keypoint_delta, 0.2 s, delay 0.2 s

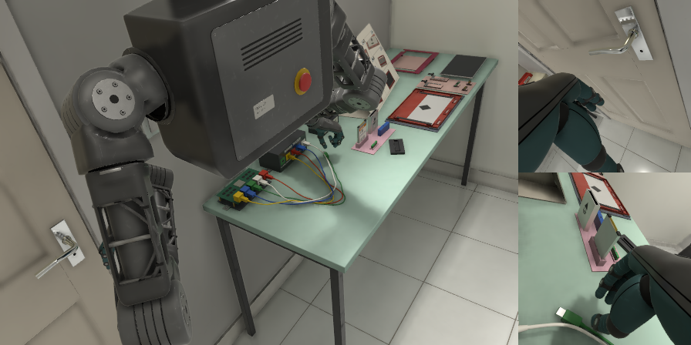R 146 881 1375, -2 100 9, 97 0 25, 21, tips 15 29 124, 24 65 125, 7 65 125, -10 40 66. L -414 712 734, 1 100 0, 97 -1 23, 96, tips 15 12 123, 21 -106 124, 4 -106 125, -13 -107 122. Base. Camera 949, -8 58 81, 99 14 0

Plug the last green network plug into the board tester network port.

R500528514495500501507501502t500497500i500503500m499502500r500500500 L500500501 B500500500
